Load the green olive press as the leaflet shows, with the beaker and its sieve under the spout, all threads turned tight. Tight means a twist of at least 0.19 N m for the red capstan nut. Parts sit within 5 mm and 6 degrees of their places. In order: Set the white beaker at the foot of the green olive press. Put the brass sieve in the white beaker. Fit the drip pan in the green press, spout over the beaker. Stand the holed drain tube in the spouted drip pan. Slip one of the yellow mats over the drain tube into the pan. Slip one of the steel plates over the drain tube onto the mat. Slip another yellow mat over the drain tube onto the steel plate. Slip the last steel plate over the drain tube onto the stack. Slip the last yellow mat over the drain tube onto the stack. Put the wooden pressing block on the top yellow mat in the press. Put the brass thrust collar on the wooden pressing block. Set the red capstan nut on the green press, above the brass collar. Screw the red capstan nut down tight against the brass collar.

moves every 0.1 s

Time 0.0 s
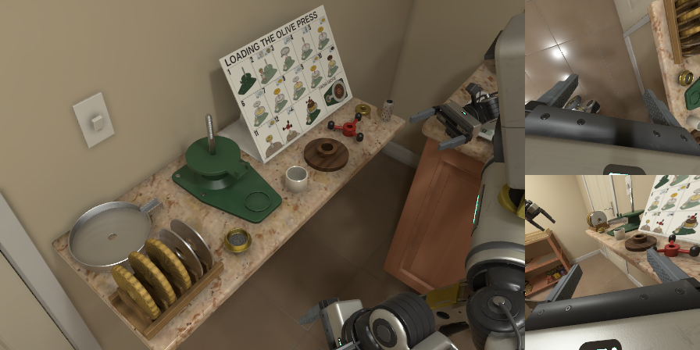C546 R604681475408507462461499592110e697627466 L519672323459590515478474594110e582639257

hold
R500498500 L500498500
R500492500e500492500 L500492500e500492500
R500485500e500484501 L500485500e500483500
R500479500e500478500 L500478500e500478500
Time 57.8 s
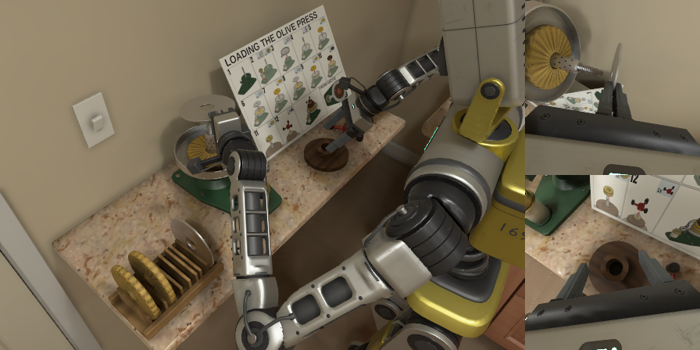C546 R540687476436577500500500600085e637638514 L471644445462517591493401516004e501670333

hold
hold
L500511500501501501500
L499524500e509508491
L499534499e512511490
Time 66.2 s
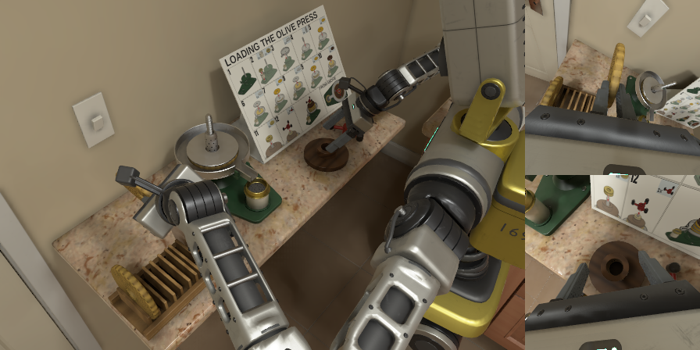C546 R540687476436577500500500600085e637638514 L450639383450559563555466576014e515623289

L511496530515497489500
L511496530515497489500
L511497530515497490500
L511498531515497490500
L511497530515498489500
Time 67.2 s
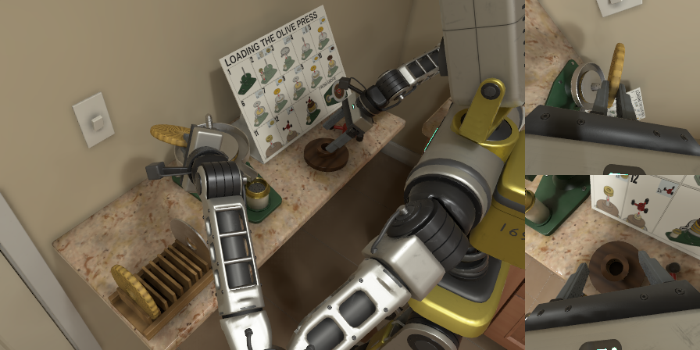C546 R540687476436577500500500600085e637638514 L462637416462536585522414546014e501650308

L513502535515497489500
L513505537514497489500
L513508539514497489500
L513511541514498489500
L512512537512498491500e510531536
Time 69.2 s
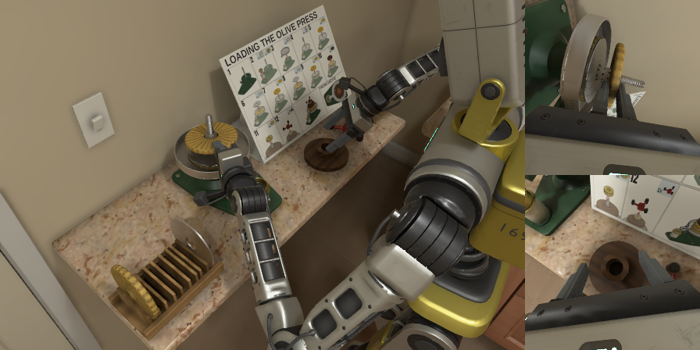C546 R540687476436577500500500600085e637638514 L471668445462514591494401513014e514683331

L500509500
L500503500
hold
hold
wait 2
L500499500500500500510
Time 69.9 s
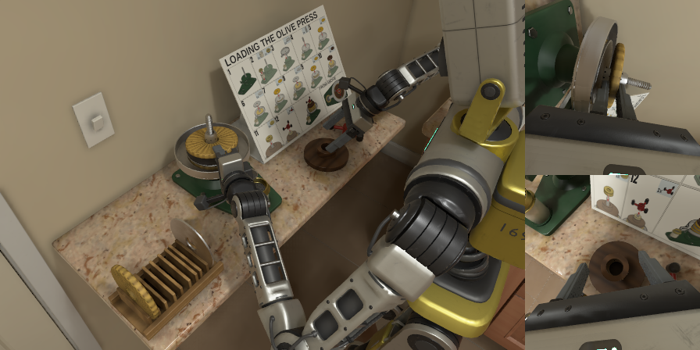C546 R540687476436577500500500600085e637638514 L470670445462515591494401513014e515683330

L500499500500500500505
hold
hold
L502500495
L506498487
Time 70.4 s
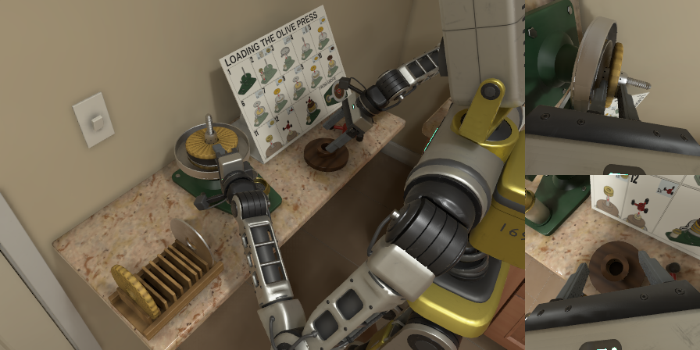C546 R540687476436577500500500600085e637638514 L471670445462515591494401513019e515683330

L508492482
L507484482e499491482
L505475484498501502500e490484483
L503469485494503503500e480476485
L501471485491504505500e476468484
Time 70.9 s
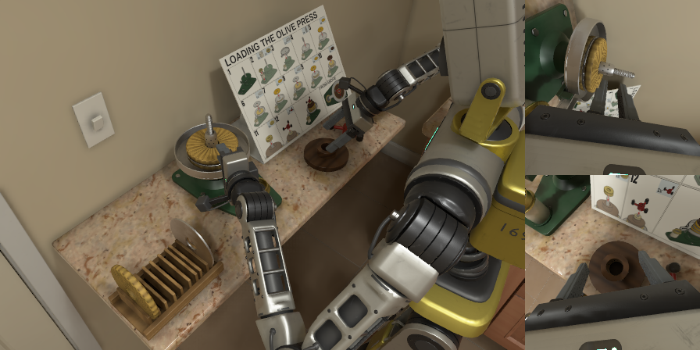C546 R540687476436577500500501600085e637638514 L474660435463517591497402517019e512677321

L500482483487505507500
L500493481485506508500
L500498481485506508500
L499500481485506507497
L498501481484506507500
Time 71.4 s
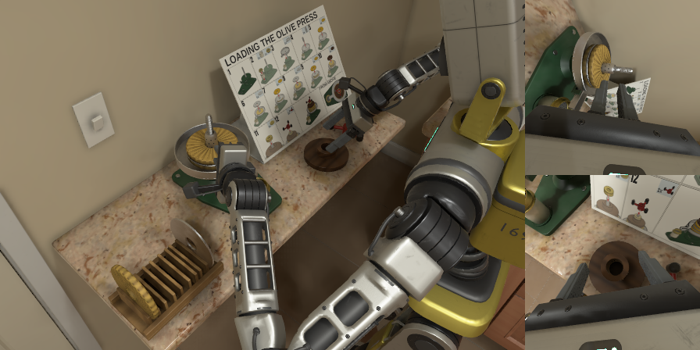C546 R540687476436577500500500600085e637638514 L474655425468537588513410542016e504658310

L499501481484506508500
L499502481485506508500
L499502481485506508500
L498502481484506508500
L498502480484506508500
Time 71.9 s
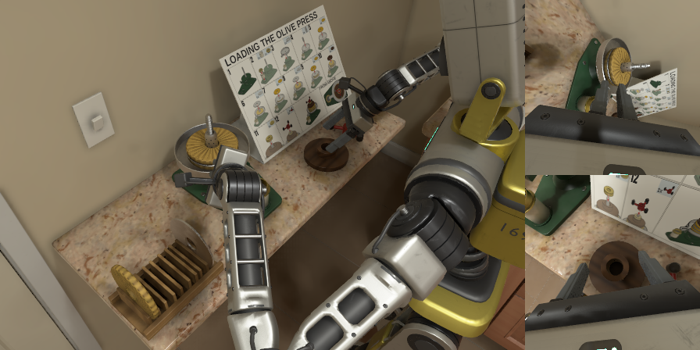C546 R540687476436577500500500600085e637638514 L473656415471557577531430564016e502647305

L497503479485506508500
L497503479485506508500
L498503479484506507500
L498503478484506507500
L497503477485506508500
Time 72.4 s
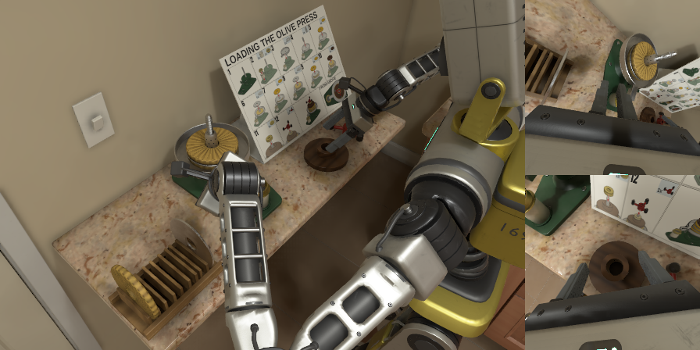C546 R540687476436577500500500600085e637638514 L472657403469573561547456576016e502640303

L497504476485506508500
L497504476484506508500
L496506474484506508500
L496507472485505508500
L496509472486505507500
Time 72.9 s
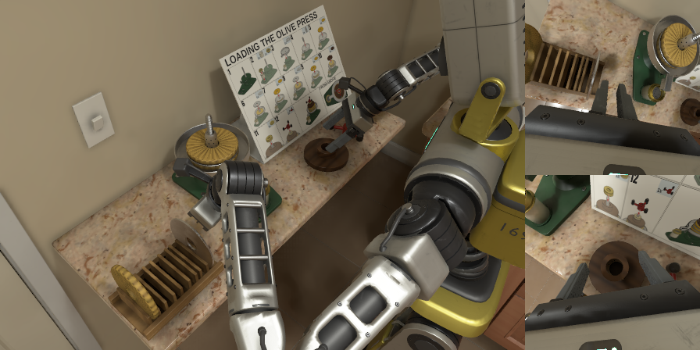C546 R540687476436577500500500600085e637638514 L470660389463583542560487579016e505635298

L497509475489504505500
L498508482492503503500
L499504491
hold
hold
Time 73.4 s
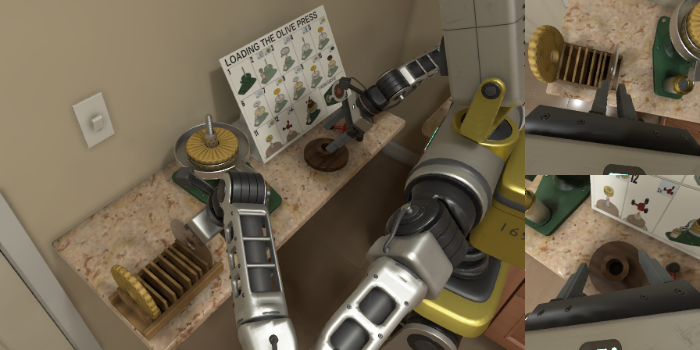C546 R540687476436577500500500600085e637638514 L470663381461586533564500576016e508631294

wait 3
L500500501
hold
L499501500500500501500
hold
L500500500
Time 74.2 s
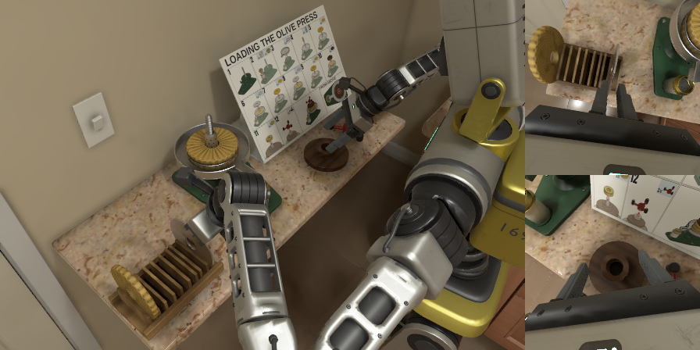C546 R540687476436577500500500600085e637638514 L469663381460585533564500577016e508632294

L500501501
L497509503
L494518505500500499500
L493521506
L493520506
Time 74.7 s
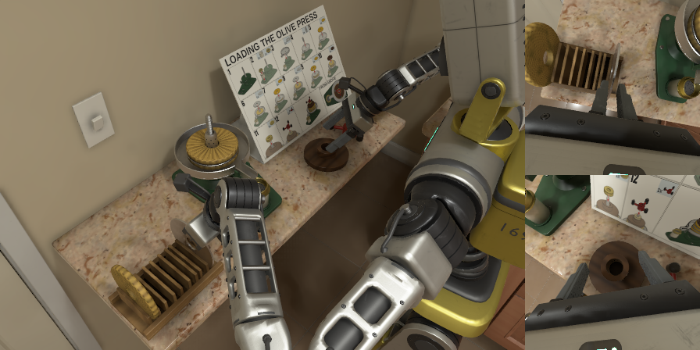C546 R540687476436577500500500600085e637638514 L467670383461586533564500577016e507635296

L495516505
L496512504
L497507502
hold
hold
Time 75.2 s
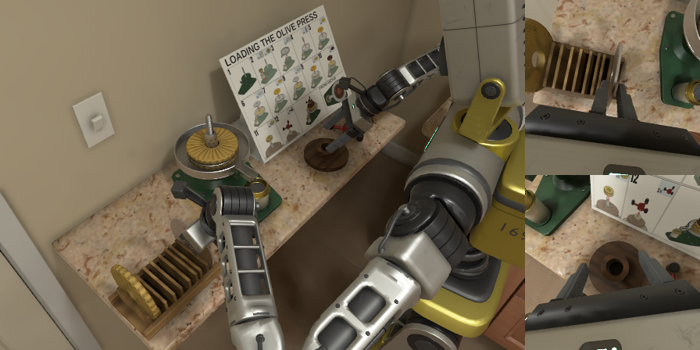C546 R540687476436577500500500600085e637638514 L465675385461586533564500576016e506637298

L501499500500500500484
hold
hold
hold
hold
L499499500
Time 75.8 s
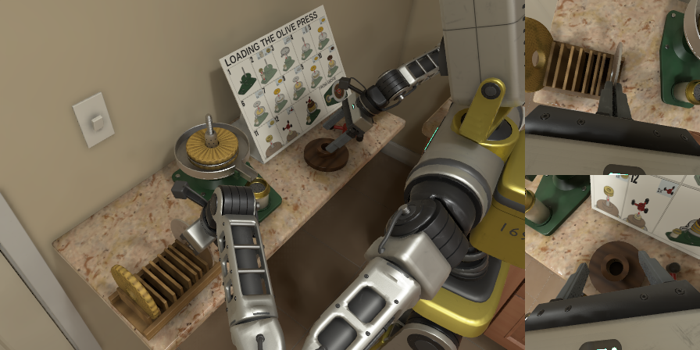C546 R540687476436577500500500600085e637638514 L465675385461586533564500577004e506637298

hold
hold
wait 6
L500483501
L500467500501500501500
L501456499504500505500
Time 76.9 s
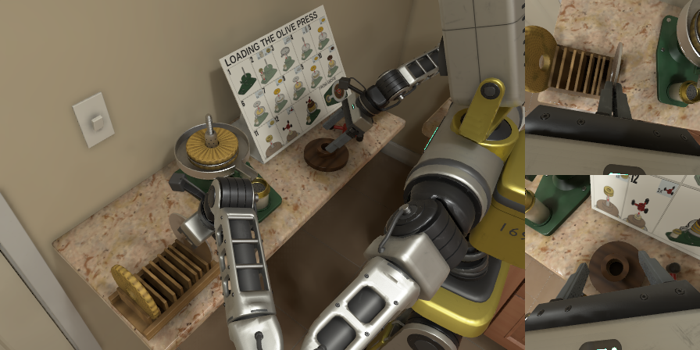C546 R540687476436577500500500600085e637638514 L465668385461586533564500576004e505637298

L504452497508500509500
L505450498511499511500
L504454501513499510500
L502463508516499504500
L501473514517499497500
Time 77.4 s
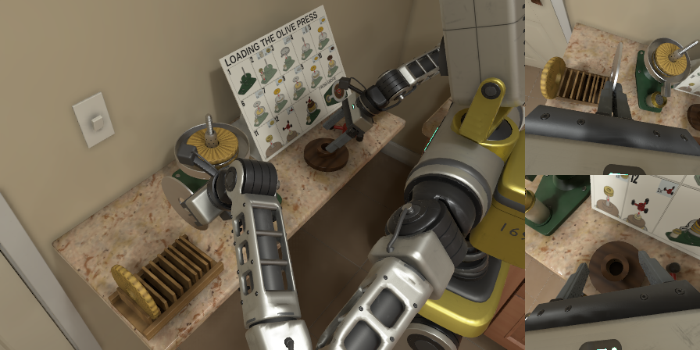C546 R540687476436577500500500600085e637638514 L467645385449571549564493577004e511627291

L499482519516500493500
L499488521515500490500
L499492521514500488500
L499494521514500488500
L499496521514500488500e492508509
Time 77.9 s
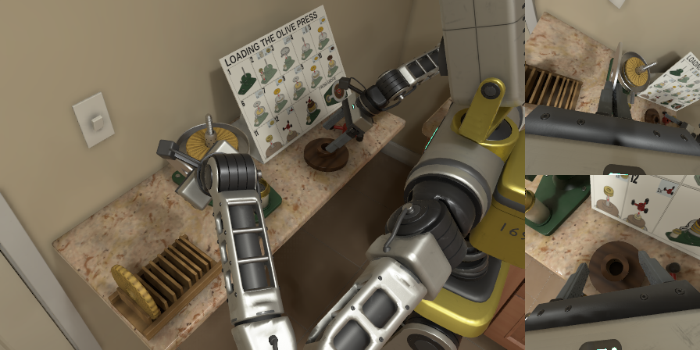C546 R540687476436577500500500600085e637638514 L467639396462563567559460570004e507631296

L499497521513500487500e492508509
L499496521513500487500
L499497522513500488500
L499498522513500488500
L500498522514500487500
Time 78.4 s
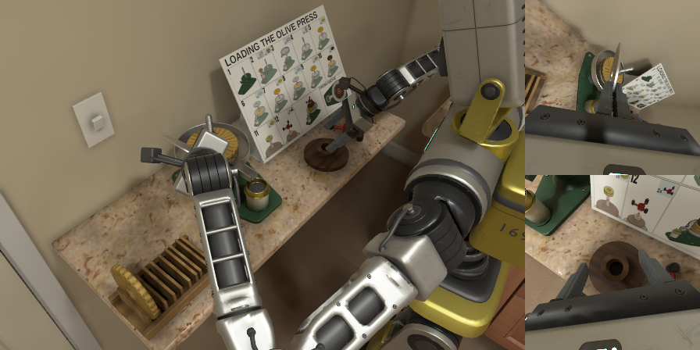C546 R540687476436577500500500600085e637638514 L466638408477553582545432557004e502638302

L500499521514500487500
L500499522513500487500
L501500524513500487500
L501502526513500487500
L501504528514500487500
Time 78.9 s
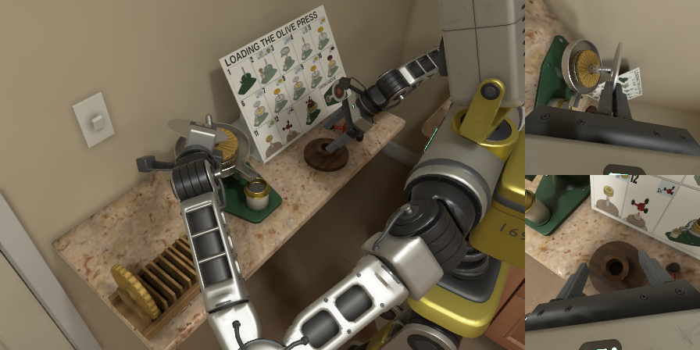C546 R540687476436577500500500600085e637638514 L466638420487537592527412540004e499646309

L501505531514500487500
L502508535513500487500
L503510538513501488500
L503511535511501490500
L503510529508500492500
